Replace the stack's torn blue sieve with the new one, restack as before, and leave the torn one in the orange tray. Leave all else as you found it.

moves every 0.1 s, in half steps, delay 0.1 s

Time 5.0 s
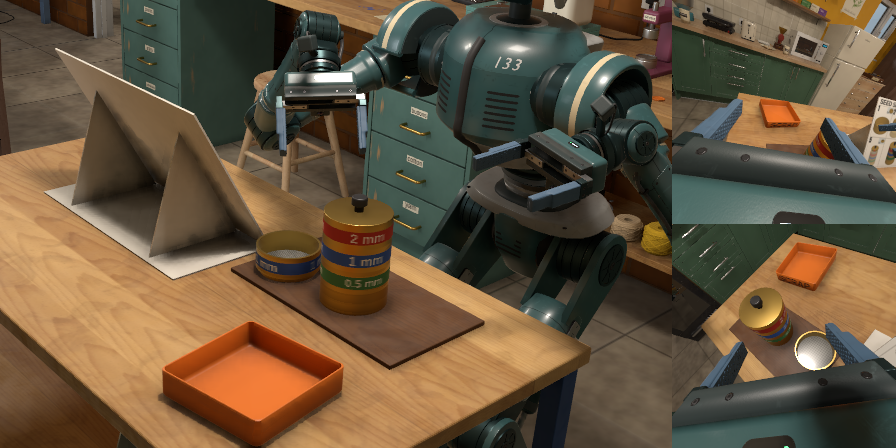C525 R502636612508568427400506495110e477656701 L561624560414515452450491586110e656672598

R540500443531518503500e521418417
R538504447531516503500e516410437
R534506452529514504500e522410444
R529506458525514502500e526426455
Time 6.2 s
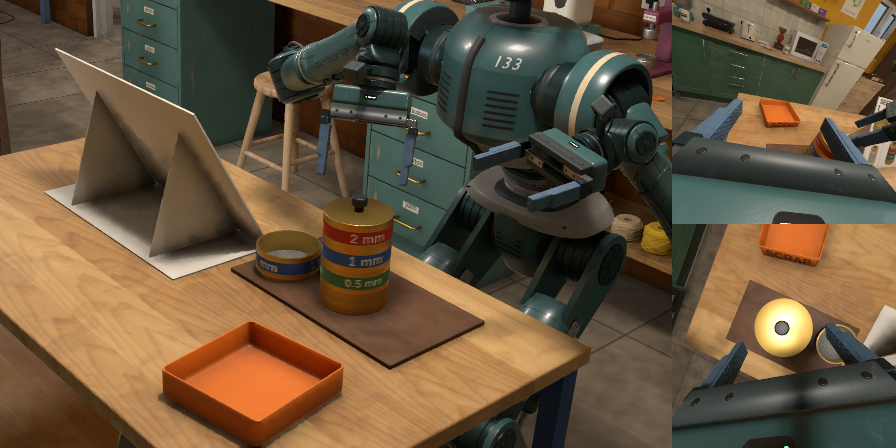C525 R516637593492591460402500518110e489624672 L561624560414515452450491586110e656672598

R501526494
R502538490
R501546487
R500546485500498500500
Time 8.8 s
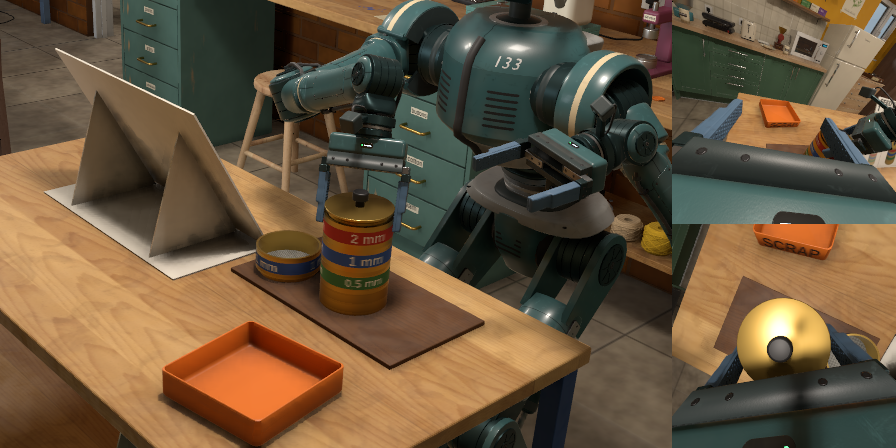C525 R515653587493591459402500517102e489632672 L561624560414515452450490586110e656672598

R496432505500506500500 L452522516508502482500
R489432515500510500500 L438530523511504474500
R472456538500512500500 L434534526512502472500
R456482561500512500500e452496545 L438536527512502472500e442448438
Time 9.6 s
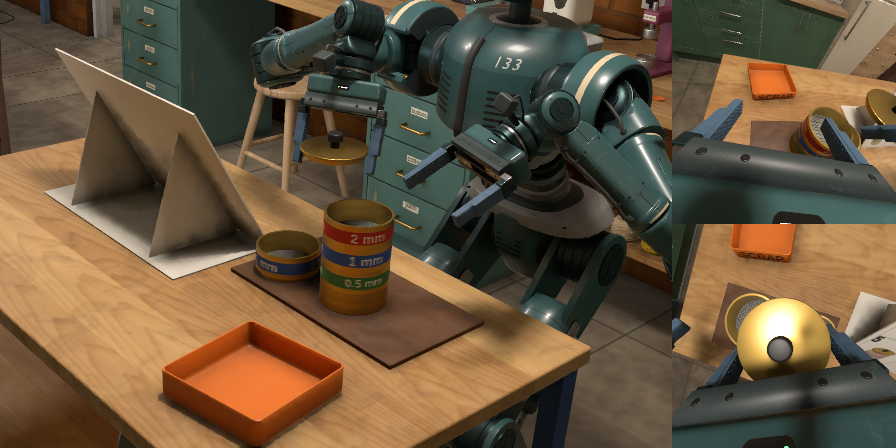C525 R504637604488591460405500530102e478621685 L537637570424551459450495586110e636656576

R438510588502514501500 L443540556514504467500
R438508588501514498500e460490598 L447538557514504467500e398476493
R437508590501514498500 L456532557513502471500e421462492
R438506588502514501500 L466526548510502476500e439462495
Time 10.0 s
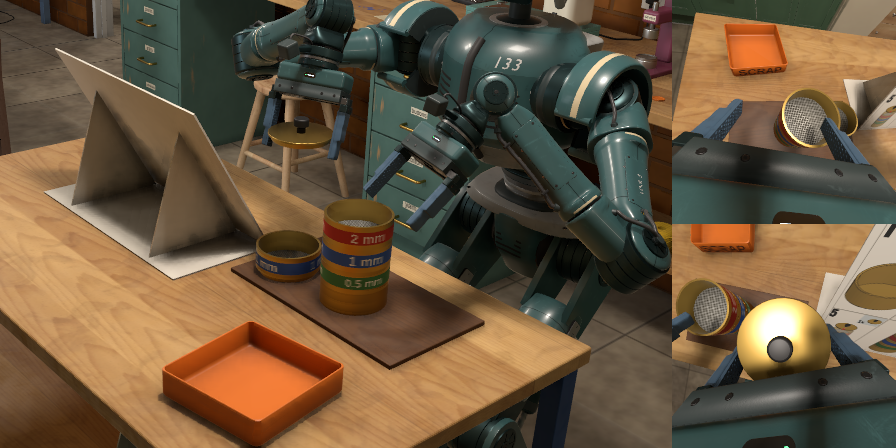C525 R492639621484591461408500539102e468623704 L526644580437570466451498587110e611653573

R440506583502514501500 L475522537508502482500e454474500
R445506576503514499500 L484516528506502487500e470480500
R452506566501512498500 L490514518504502491500e482488501
R461506555500508500500 Le496498500
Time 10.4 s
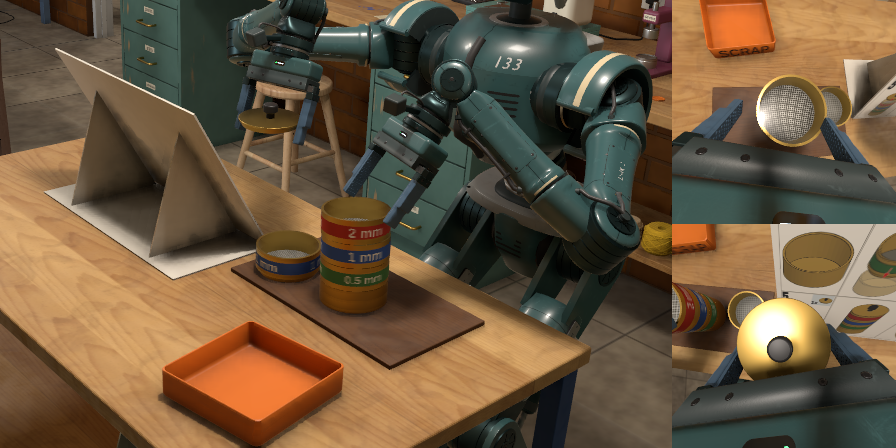C525 R477640642480591464413500549102e463624724 L519649590449581472452500588110e600646573

R470504539502506501500
R479502528502506501500
R487500516
hold
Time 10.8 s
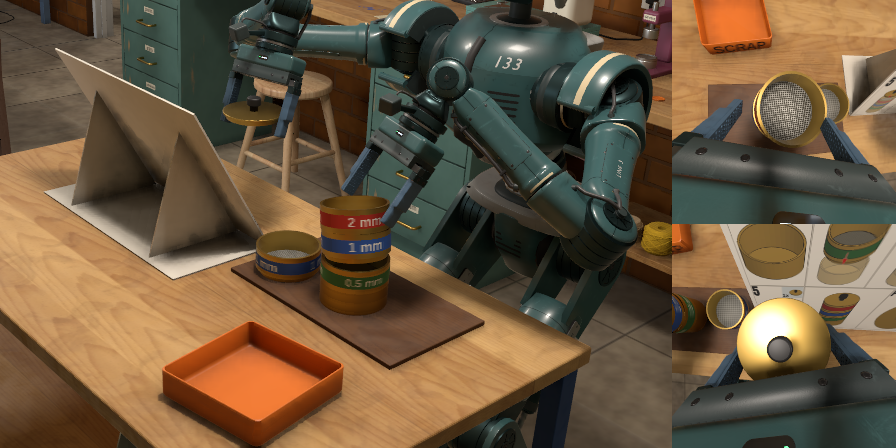C525 R470641651478591465416500554102e463625734 L519649591450583474452499588110e599645573

hold
hold
L501506494
L502500490e507486494
L502496490e510478491
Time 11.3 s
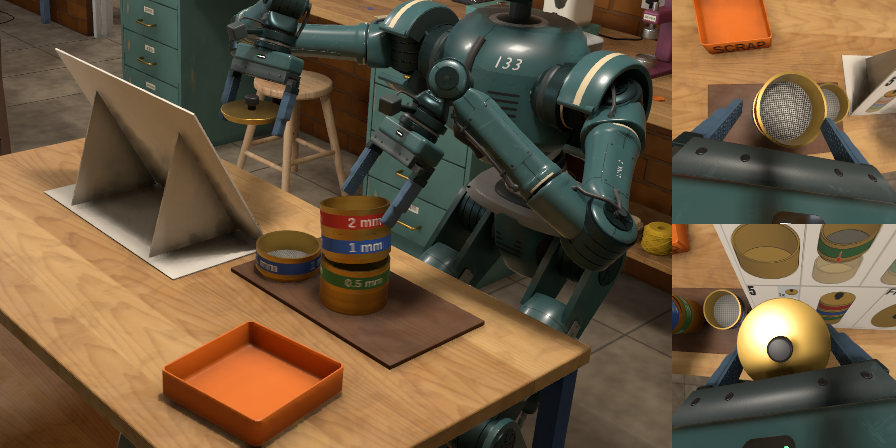C525 R470641652477591465416500554102e463625735 L519649591450583474453499588110e600645573

L502492490e508476492
L501486494502500494500e498476495
L501482498505500489500e489468495
L500476504508500486500e482456496
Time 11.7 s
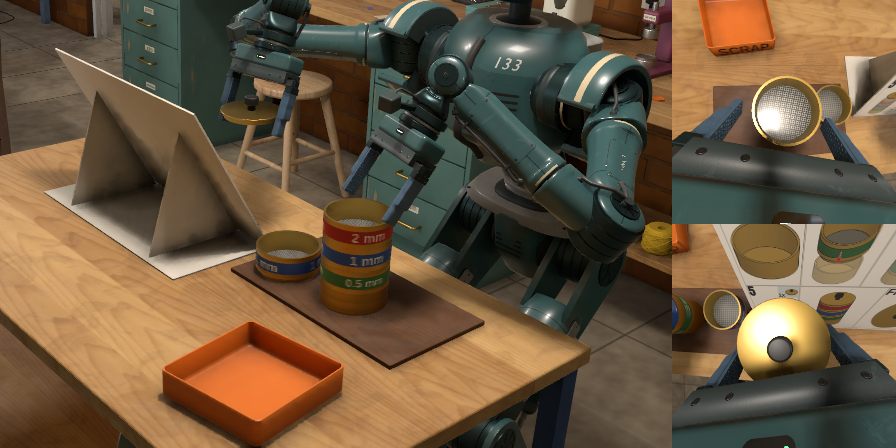C525 R470641652477591466416500554102e463625735 L519647589452584474452500588110e601640571

L500472509510500482500e477450499
L500476509509500484500e478456501
L500484509505500489500e484468502
L500492504e496486498
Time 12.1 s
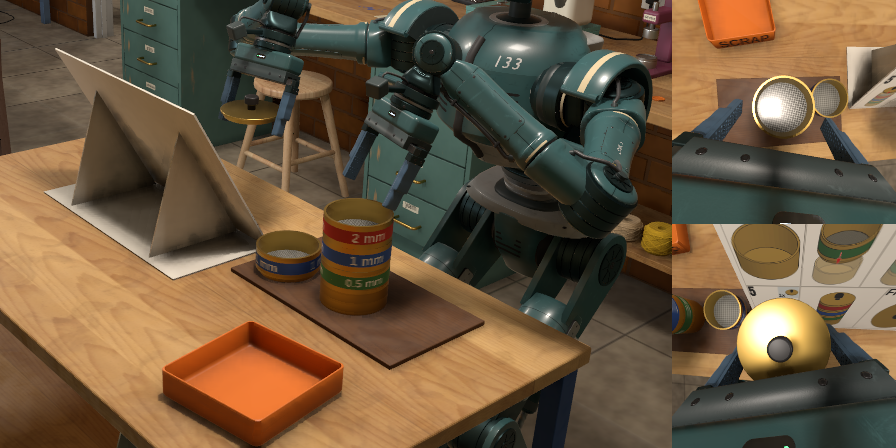C525 R470641652477591465416500554102e463625735 L519642590462590480452500588110e596631571

Le497494501
hold
hold
hold
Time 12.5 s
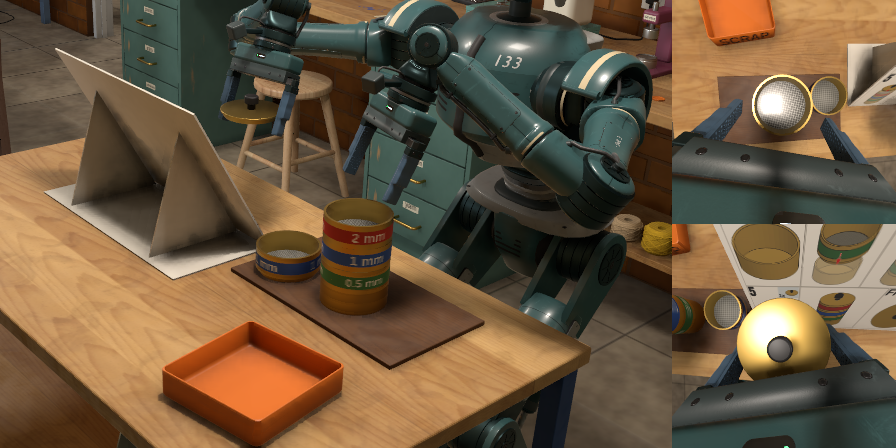C525 R470641652477591465416500554102e463624735 L519641591464591480452500588110e595629571

hold
L498510499e505498498
L497522497e513500495
L493532495e512500497
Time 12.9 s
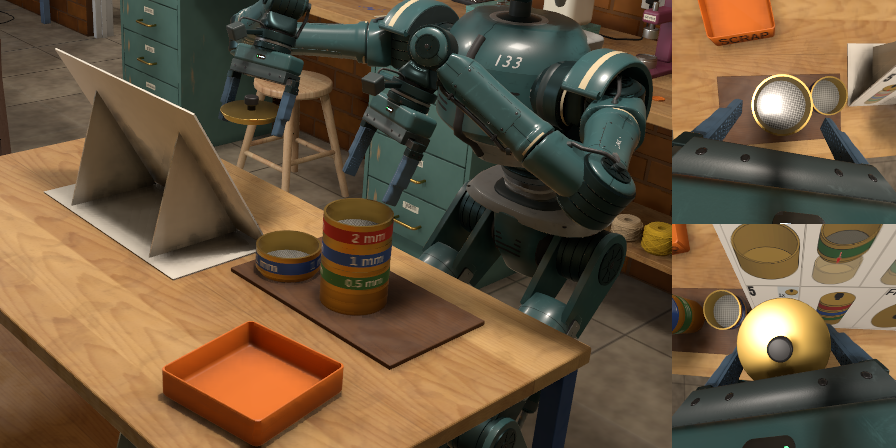C525 R470641652477591465416500554102e463625735 L519642591464591480452500588110e596629571

L490538493e512506497
L490540493
L488540493
L490532493
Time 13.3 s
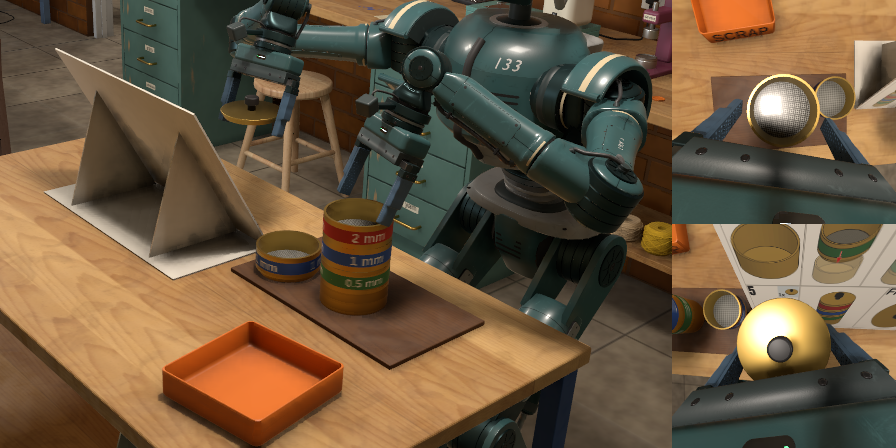C525 R470641652477591466416500554102e463626735 L517650590464591480452500588110e598630570

L494526498
L496522498
L498516499
L500510500
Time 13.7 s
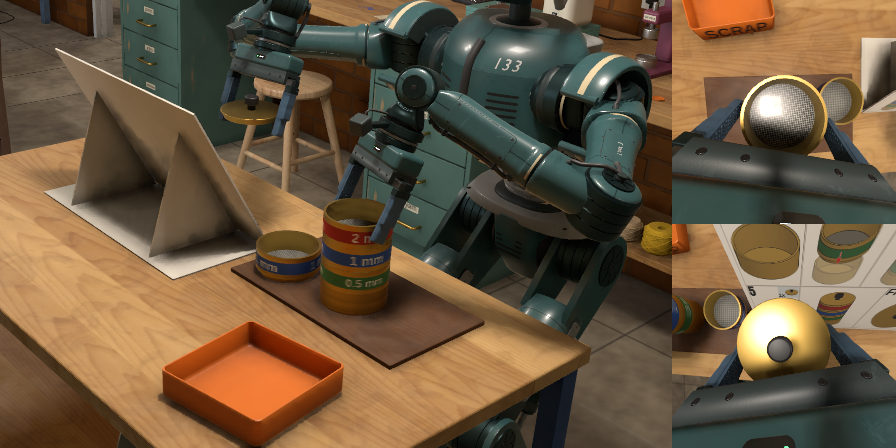C525 R470641652477591465416500554102e463625735 L515656589464591480452500588110e598633570

hold
L500500500
L500498500500500500460
L500498500500500500460
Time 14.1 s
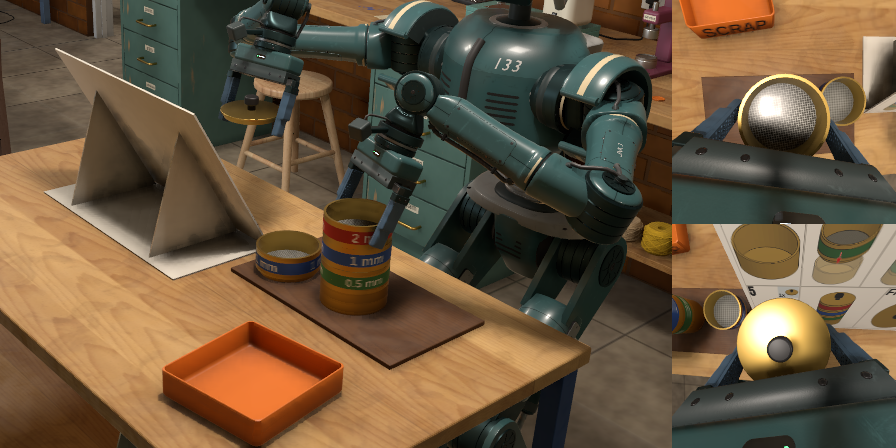C525 R470641652477591465416500554102e463625735 L515657589464591480452500588110e599634570

L500500500500500500460
L500500500500500500490
L500500500502500501490
L500500500502500501490
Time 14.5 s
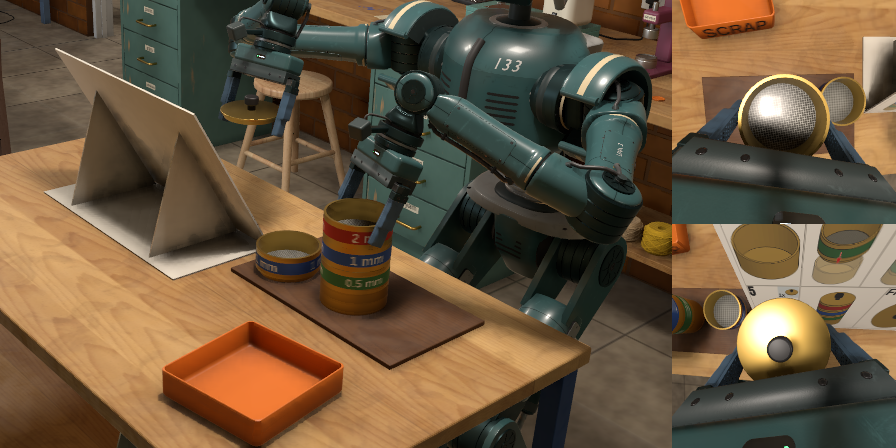C525 R470641652477591465416500554102e463625735 L515657589464591480452500588103e599634570

hold
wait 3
L500488500
L500472500
L500450500
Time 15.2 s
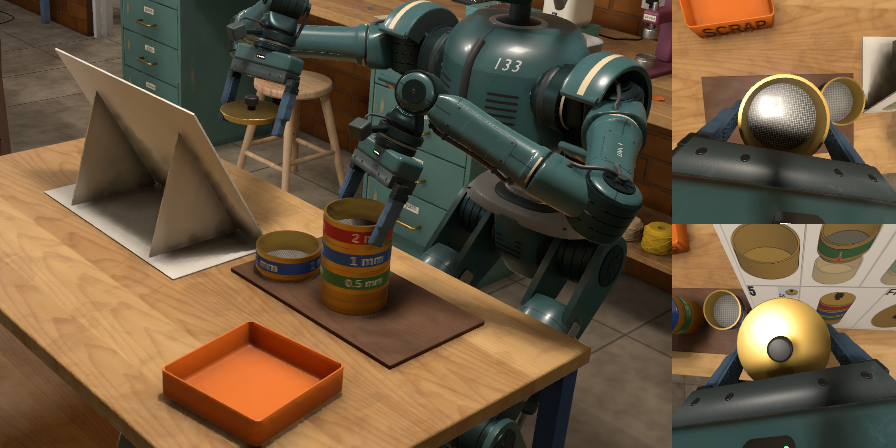C525 R470641652477591465416500554102e463625735 L515657589464591481452500588103e599633570

L504438500
L528452490
L553474477e554480486
L576498466e592482483
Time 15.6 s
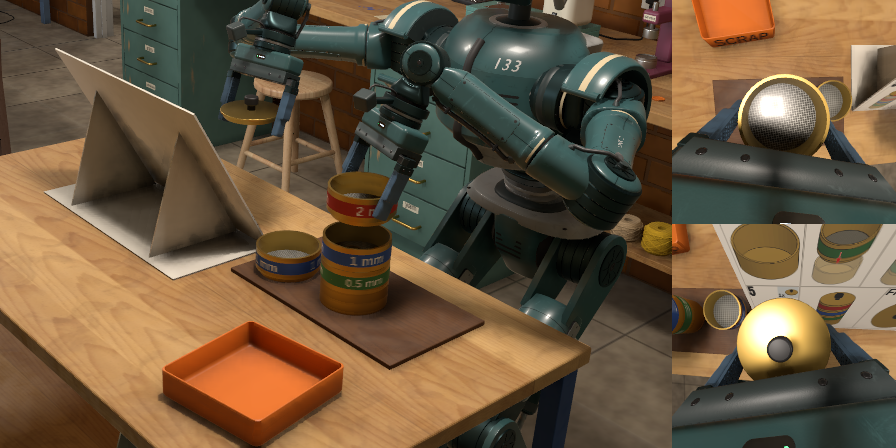C525 R470641652478591465416500554102e463625735 L518646588464591481452500588103e599628570

L588516462
L590530463
L582538468
L563542475
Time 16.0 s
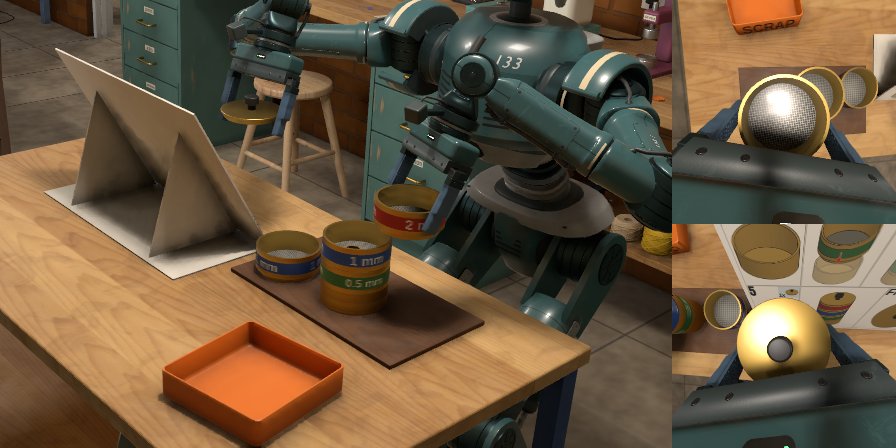C525 R470641652478591465416500554102e463625735 L536648580464591481452499588103e621628567

L545548482
L528552486
L519556491
L511560496
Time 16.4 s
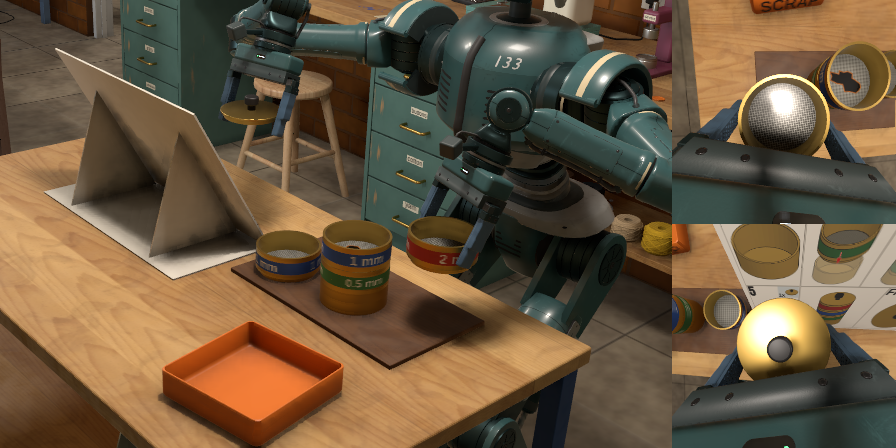C525 R470641652478591465416500554102e463625735 L546659576464591481452499588103e636631570

L503560499
L500558500
L502554501
L502540501
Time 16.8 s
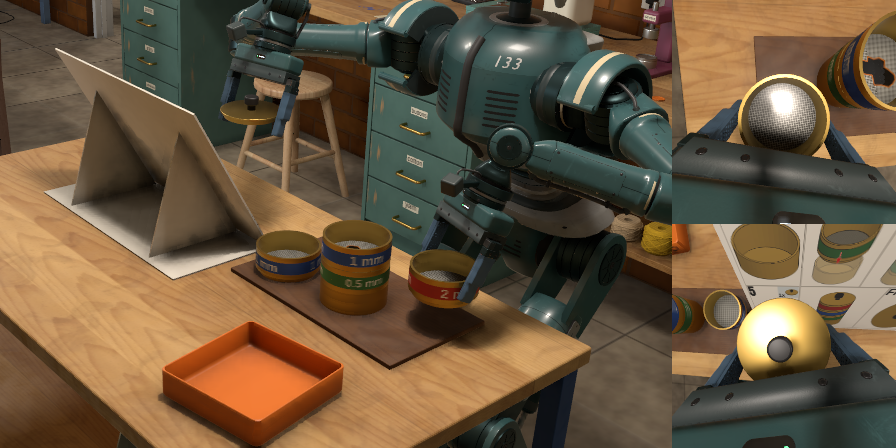C525 R470641652477591466416500554102e463625735 L547672575464591481452500588103e640635571

L500528500
L500514500
hold
L500498500
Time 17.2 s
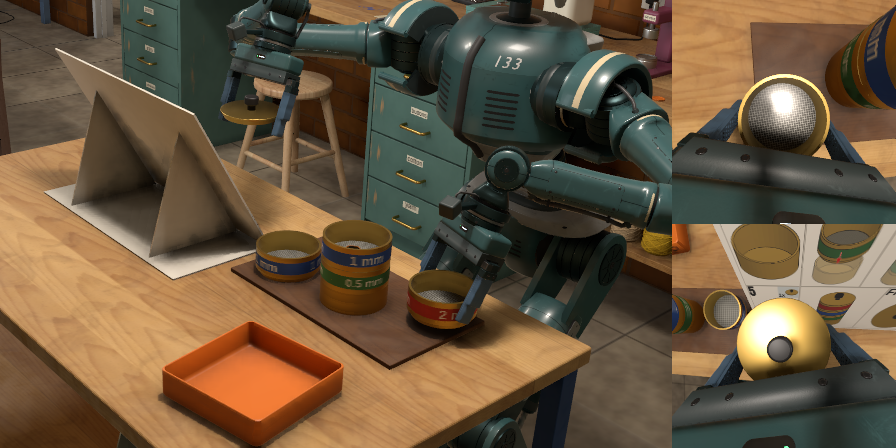C525 R470641652477591466416500554102e463625735 L548679575464591481452500588103e641637572

hold
L500500500
L500508500
L500516500
L500518500
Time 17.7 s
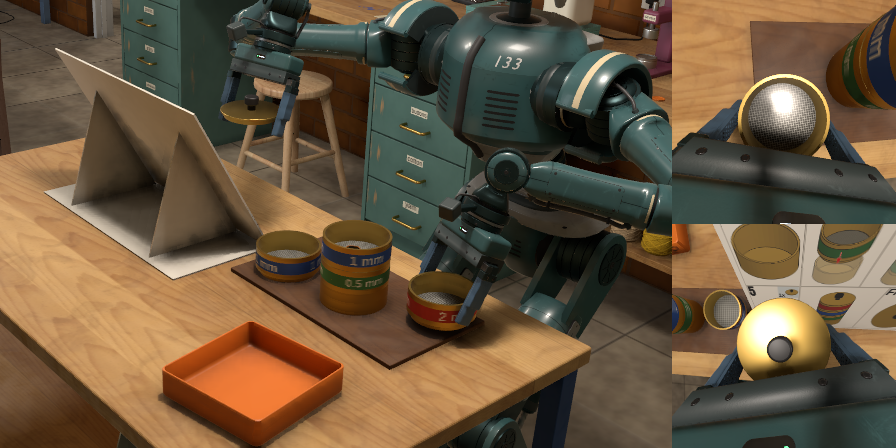C525 R470641652477591465416500554102e463625735 L548680575464591481452500588103e641637572

L500516500
L500510500
hold
hold
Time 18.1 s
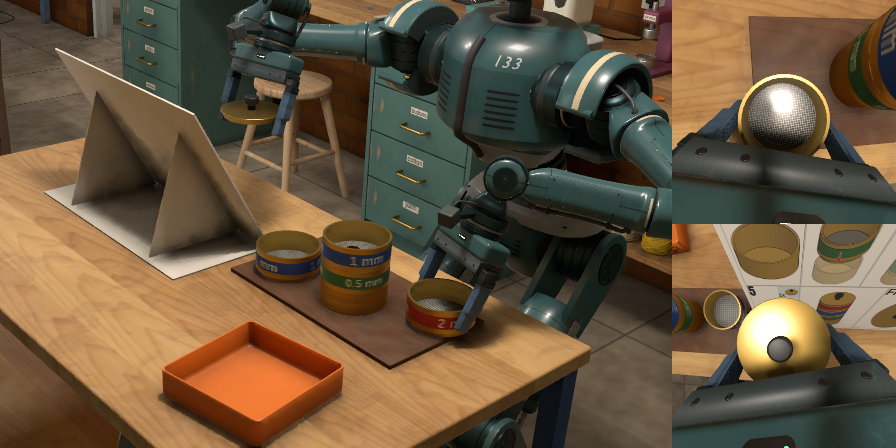C525 R470641652477591465416500554102e463625735 L548682575464591480452500588103e641638572

L500500500500500500500
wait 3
L500500500500500500510
hold
hold
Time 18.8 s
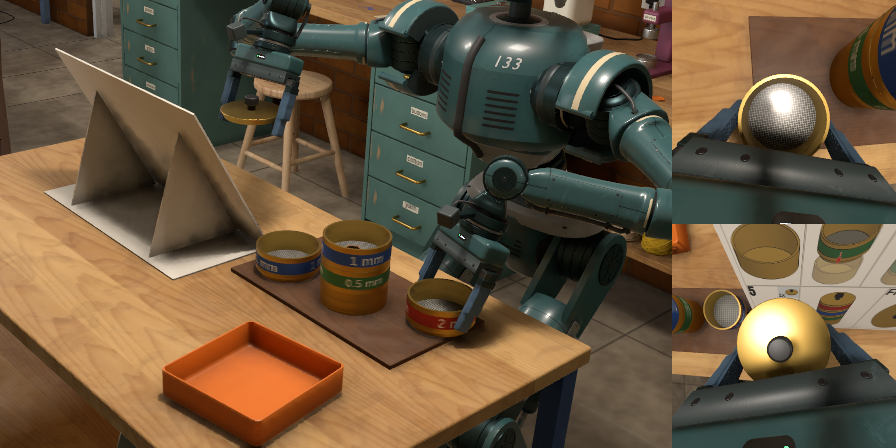C525 R470641652477591466416500554102e463625735 L548682575464591480452500588107e641638572

hold
L500496500
L502486501
L502472501
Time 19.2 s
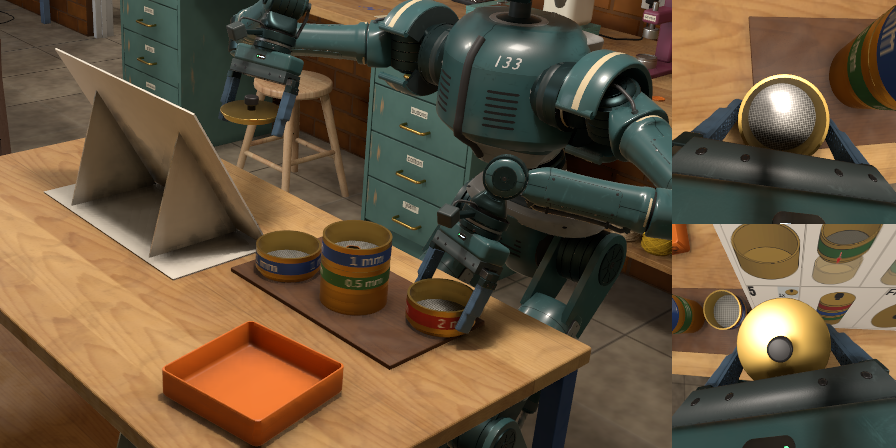C525 R470641652477591465416500554102e463625735 L548682575464591480452500588110e641638572

L500452500
L500434500499500502500
L499420502498500504500
L495412502498500506500
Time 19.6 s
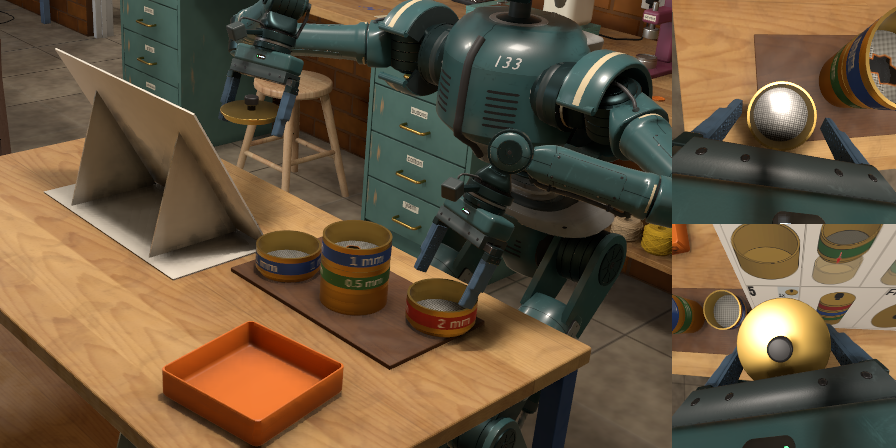C525 R470641652477591466416500554102e463625735 L548670575463591480452500588110e640635571

L484408506496500509500
L469418517496500509500
L440446533494500508500
L420476544494500508500
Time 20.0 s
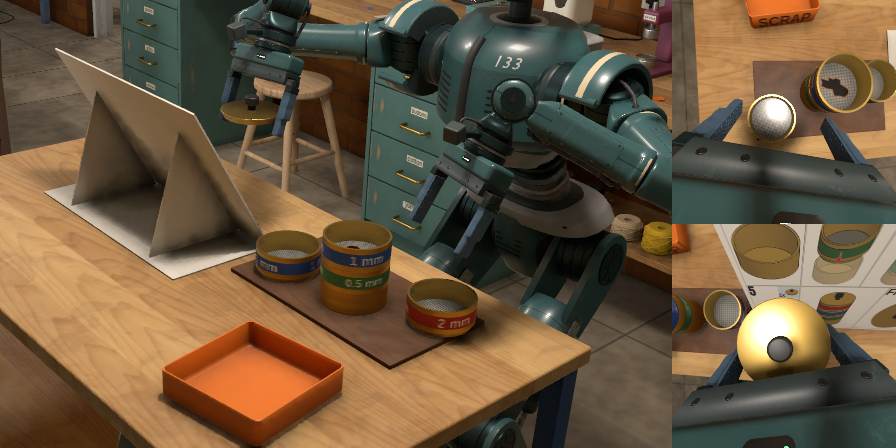C525 R470641652477591466416500554102e463625735 L542651578458588477452500588110e634631569

L417494545496500509500e409502493
L428500541496500509500e421500501
L441502535e430502505
L453504528498500506500e445504507
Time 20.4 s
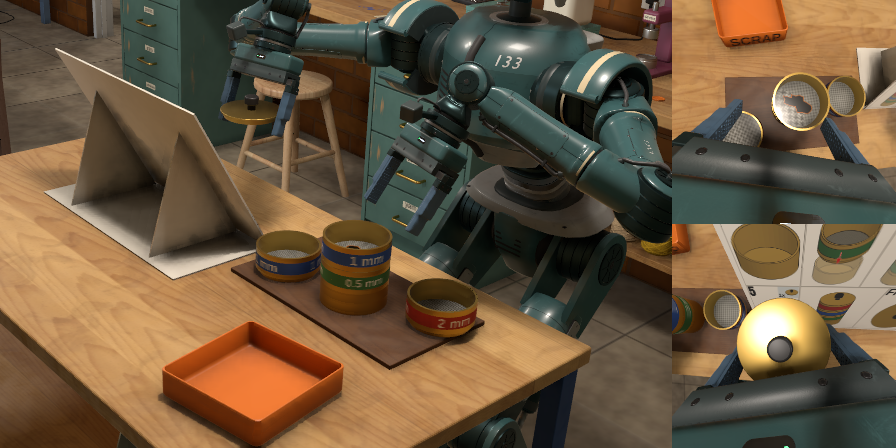C525 R470641652477591465416500554102e463625735 L526650587453584474452500588110e615631568

L466504518e463502506
L480502511
L491500505499500502500
hold
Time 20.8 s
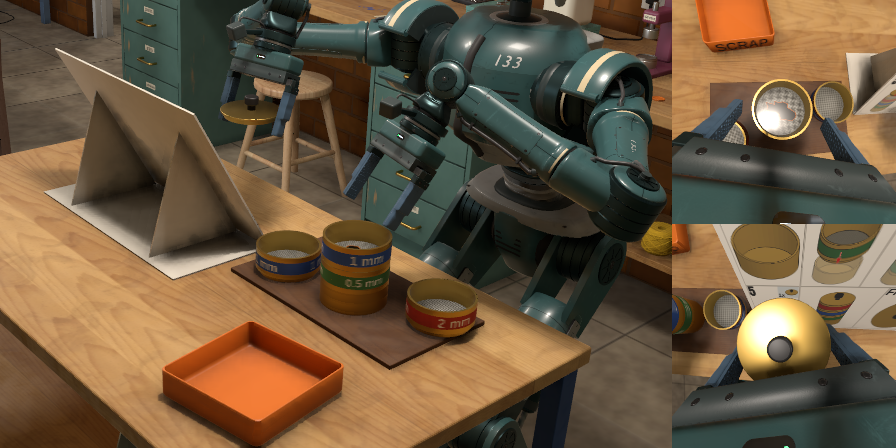C525 R470641652477591466416500554102e463625735 L519651591451583473452500588110e606632569

hold
hold
L496508498
L493520497
L490530493
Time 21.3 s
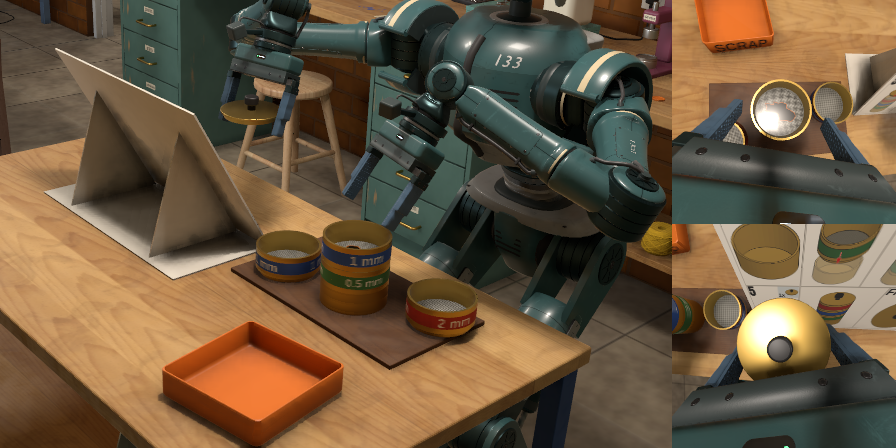C525 R470641652477591465416500554102e463625735 L519651591451583473452500588110e606632569

L488536493
L488538493
L488536493
L492532494
